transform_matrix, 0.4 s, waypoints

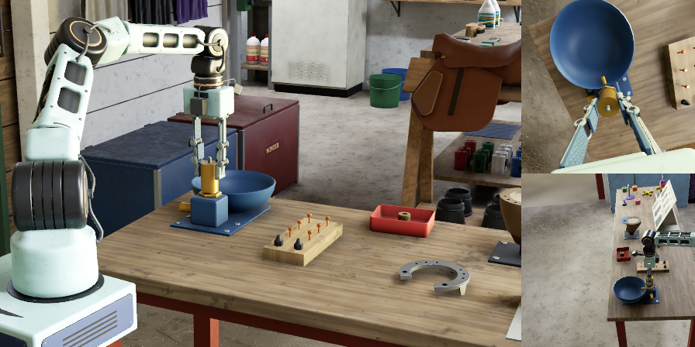R 638 129 954, 1 0 -100, 6 -100 0, 39. Base. Camera -882 -935 1470, 82 50 -27, 52 -85 1
matrix: 0.998 0.061 0.008 0.638 0.061 -0.998 0.000 0.129 0.008 0.000 -1.000 0.954; gripper: 0.039
base: 0.000 0.000 0.000

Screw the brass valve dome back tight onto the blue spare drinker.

matrix: 0.998 0.067 0.009 0.638 0.067 -0.998 0.001 0.130 0.009 0.000 -1.000 0.953; gripper: 0.050
